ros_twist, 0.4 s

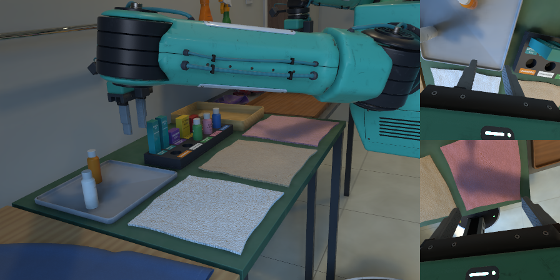R 431 -255 989, 0 0 -100, 0 -100 0, 110. L 617 299 896, 0 0 -100, 11 -99 0, 46. Base. Camera -68 942 1173, 55 -77 -33, -82 -57 -6

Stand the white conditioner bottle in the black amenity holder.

right_twist: {linear: {x: 0.000, y: 0.000, z: 0.000}, angular: {x: 0.00, y: 0.00, z: 0.00}}
right_gripper: {position: 0.110}
left_twist: {linear: {x: -0.005, y: 0.198, z: -0.001}, angular: {x: 0.00, y: 0.00, z: 0.00}}
left_gripper: {position: 0.046}
cmd_vel: {linear: {x: 0.000, y: 0.000}, angular: {z: 0.000}}
